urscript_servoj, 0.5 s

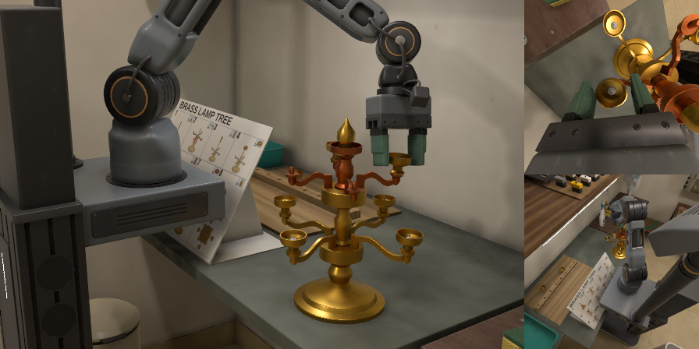R joints 50 27 97 -18 52 -114, 340 -404 262, -12 -22 -97, -96 27 6, 54. Torso joints 575. Base. Camera -419 -1150 533, 53 80 -28, 84 -55 1
servoj([0.8741, 0.4668, 1.6997, -0.3083, 0.9029, -1.9937])
rq_move(107)
set_torso([0.575])
set_base([0.000, 0.000, 0.0000])

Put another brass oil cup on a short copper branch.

servoj([0.8475, 0.3910, 1.7212, -0.2919, 0.9439, -2.0303])
set_base([0.000, 0.000, -0.0003])
